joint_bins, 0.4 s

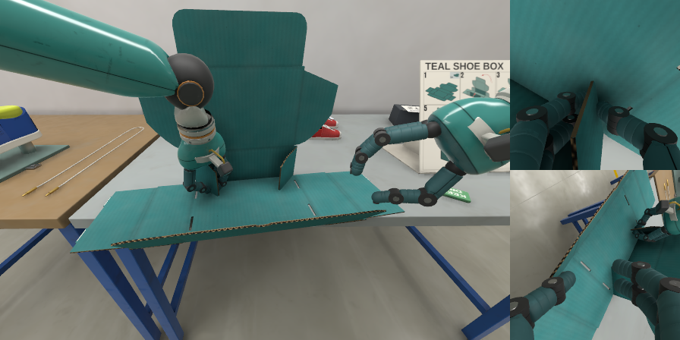R joints 32 65 -29 113 92 -55 -23, 432 -175 898, 23 67 -70, 42 58 69, 39, tips 0 -29 146, 12 26 147, -12 28 147. L joints 81 37 -86 82 66 -66 20, 548 104 800, 27 4 -96, -63 76 -15, 0, tips 0 8 143, 12 -8 145, -12 -5 145. Torso joints 482. Base. Head 0 32. Camera 196 0 1060, 85 0 -52, 0 -100 0

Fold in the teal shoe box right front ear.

124 124 117 172 39 127 253 52 128 134 126 128 125 126 128 124 127 128 128 128 128 128 128 128 1 128 128 128 128 128 128 128 128 128 128 128 128 128 128 128
